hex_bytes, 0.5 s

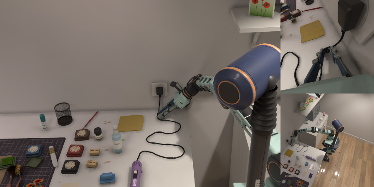R 27 1152 1587, -70 70 12, 17 0 99, 27. Camera 1176, -4 54 84, 100 8 0

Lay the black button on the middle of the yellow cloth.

8187FC818800800800CDD
